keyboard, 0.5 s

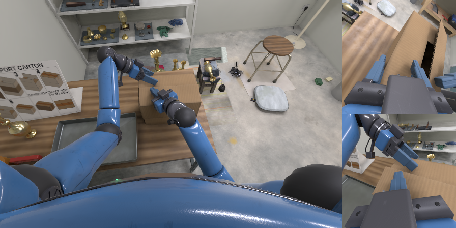R -78 558 414, -57 32 76, 80 0 60, 0. L -91 589 515, 74 66 7, 33 -27 -91, 63. Base. Head 0 62. Camera 806, 0 88 47, 100 0 0

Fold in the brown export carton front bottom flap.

R> d26 f12 w19 i6 j3 z63 L> x1
